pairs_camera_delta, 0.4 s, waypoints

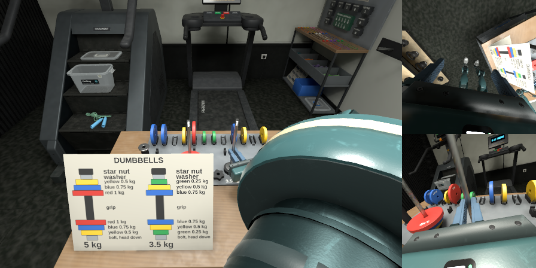R 125 69 774, -33 -59 73, 94 -21 26, 11. L -508 50 194, 0 78 63, 66 -47 59, 110. Base. Head -49 39. Camera 657, 0 -78 -63

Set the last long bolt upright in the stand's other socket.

R: rotation rx=+0.1 ry=+0.0 rz=+0.0 grip=+21 | L: position x=+0 y=+0 z=+0 | base forward=+0 left=+0 turn_left=+0.0
